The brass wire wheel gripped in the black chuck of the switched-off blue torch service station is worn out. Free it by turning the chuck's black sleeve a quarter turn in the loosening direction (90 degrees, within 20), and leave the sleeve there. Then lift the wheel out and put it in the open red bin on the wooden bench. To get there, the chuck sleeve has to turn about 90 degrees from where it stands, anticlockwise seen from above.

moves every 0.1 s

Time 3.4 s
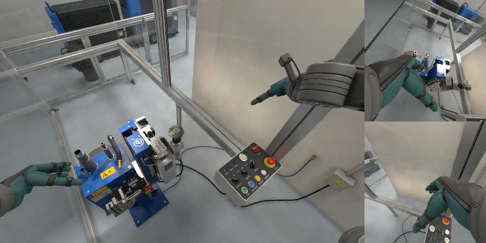C549 R570591354463583543577502563096t515488623i521606624m504606625r487607622e641541263 L426612295567564538572458444096t515512623i521394624m504394625r487393622e405623188 E464550

hold
R496504500
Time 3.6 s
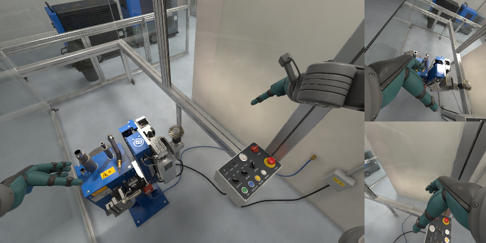C549 R570591354463583543577502563096t515488623i521606624m504606625r487607622e641541263 L426612295567564538572458444096t515512623i521394624m504394625r487393622e405623188 E464550

R488511500501500501500
R481519499503500502500
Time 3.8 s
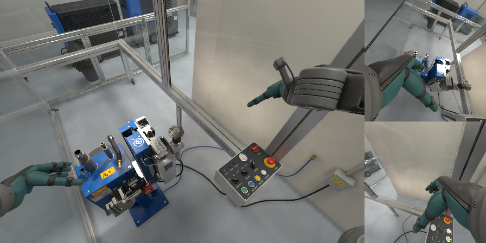C549 R566594354463582544577502563096t515488623i521606624m504606625r487607622e640542266 L426612295567564538572458444096t515512623i521394624m504394625r487393622e405623188 E464550

R475524499503500502500
R470529499503499503500
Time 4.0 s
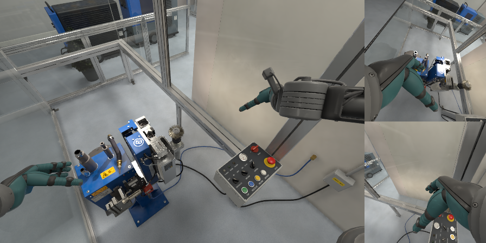C549 R561599354461580545577501564096t515488623i521606624m504606625r487607622e639544272 L426612295567564538572458444096t515512623i521394624m504394625r487393622e405623188 E464550

R466532500504499503500
R464535499505500503500
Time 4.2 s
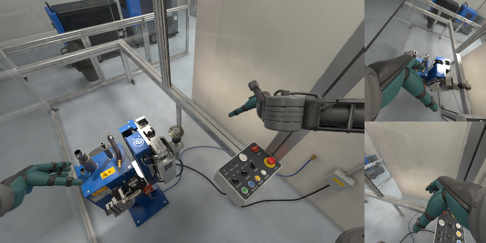C549 R553607354459578547577501564096t515488623i521606624m504606625r487607622e637551281 L426612295567564538572458444096t515512623i521394624m504394625r487393622e405622188 E464550

R462536499505500504500
R462536500505499504500
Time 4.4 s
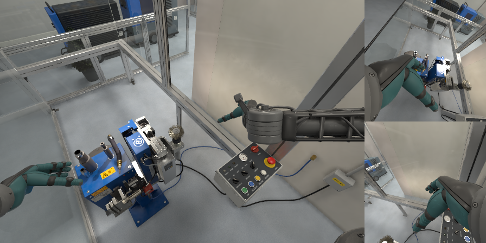C549 R545614354457575550577501564096t515488623i521606624m504606625r487607622e634563292 L426612295567564538572458444096t515512623i521394624m504394625r487393622e405623188 E464550

R463535500505499504500
R463536499504500504500
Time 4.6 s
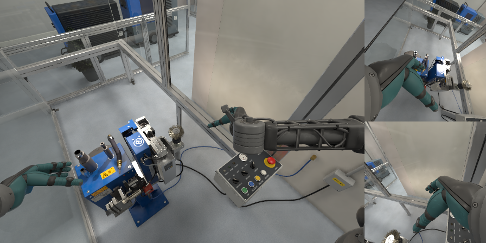C549 R537622354455572552576501565096t515488623i521606624m504606625r487607622e630579299 L426612295567564538572458444096t515512623i521394624m504394625r487393622e405622188 E464550

R463536499504500504500
R462536500505500503500
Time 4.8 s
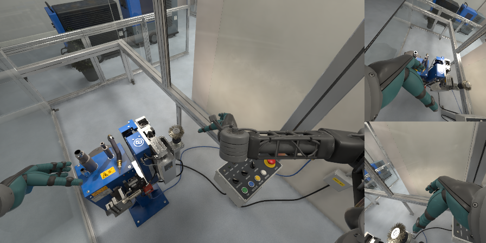C549 R529630354453570554576501565096t515488623i521606624m504606625r487607622e623595302 L426612295567564538572458444096t515512623i521394624m504394625r487393622e405622188 E464550

R462536500505500503500e467552506
R464535500504499504500
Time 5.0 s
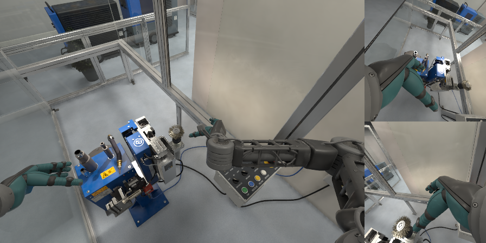C549 R522636354452568556576500565096t515488623i521606624m504606625r487607622e616607303 L426612295567564538572458444096t515512623i521394624m504394625r487393622e405623188 E464550

R467532500504499504500
R471529499504500503500
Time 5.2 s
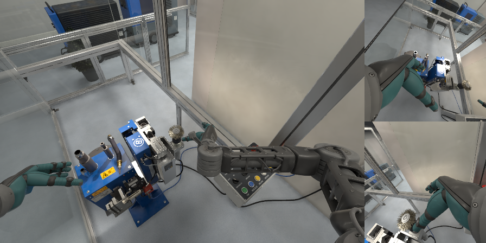C549 R513644353449564558575500566096t515488623i521606624m504606625r487607622e610614303 L426612295567564538572458444096t515512623i521394624m504394625r487393622e405623188 E464550

R476523499503500502500
R485515500
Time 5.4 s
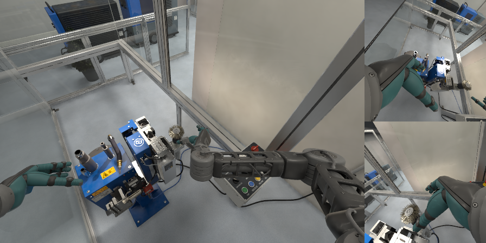C549 R509649353449562559576500566096t515488623i521606624m504606625r487607622e605620303 L426612295567564538572458444096t515512623i521394624m504394625r487393622e405623188 E464550

R494506500501500501500
hold
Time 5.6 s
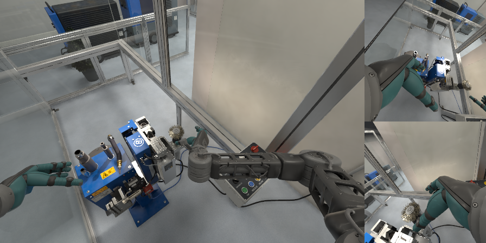C549 R508650353448561560576500565096t515488623i521606624m504606625r487607622e603621302 L426612295567564538572458444096t515512623i521394624m504394625r487393622e405623188 E464550

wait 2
Rm500498500
Ri498500500m500481499r500489501
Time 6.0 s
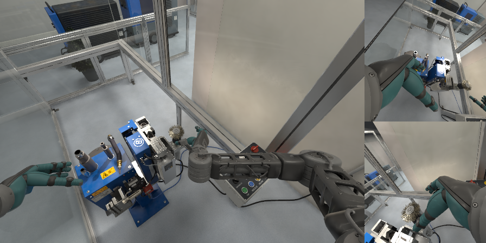C549 R508650353448561560576500566096t515488623i521606624m504606625r487607622e603621302 L426612295567564538572458444096t515512623i521394624m504394625r487393622e405623188 E464550

Ri496500500m500456485r500458494
Ri495500500m502445462r502437467
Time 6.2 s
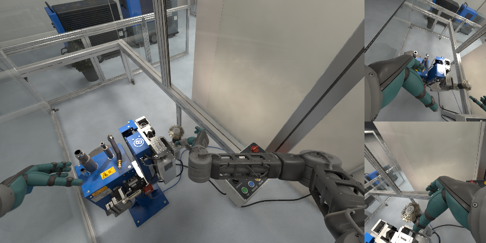C549 R508650353448561560576500566092t515488623i519606624m504584622r487590622e603621302 L426612295567564538572458444096t515512623i521394624m504394625r487393622e405623188 E464550

Rm502459456r503450448
Ri498500500m502483469r502478458
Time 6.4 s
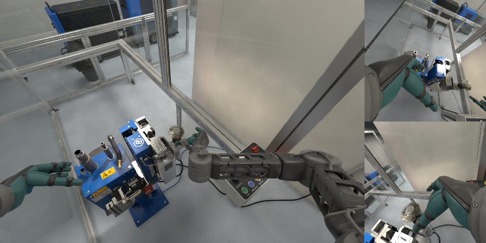C549 R508649353448561560576500566073t515488623i516605624m505548591r489543590e603621302 L426612295567564538572458444096t515512623i521394624m504394625r487393622e405623188 E464550

Rr501496480
Rm500499494r500499493
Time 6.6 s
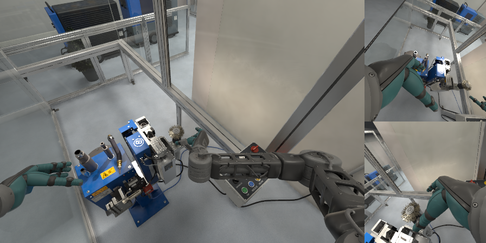C549 R508649353448561560576500566072t515488623i516605624m506544579r490540572e603621302 L426612295567564538572458444096t515512623i521394624m504394625r487393622e405623188 E464550

Rt500501500i500499500m500500496r500500494
R498507501502502502500t500512501i500489501r500501496
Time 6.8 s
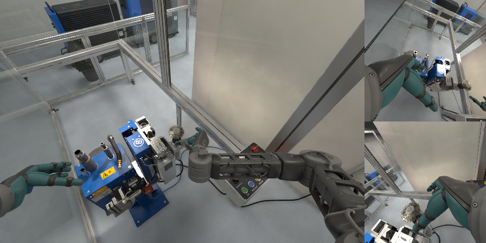C549 R508649353448561560576500566071t515488623i515605624m506543576r490539568e603621302 L426612295567564538572458444096t515512623i521394624m504394625r487393622e405623188 E464550

R494517502506506505500t500514501i500488501e488521489
R490526502510509507500t500515501i500485501e480535480
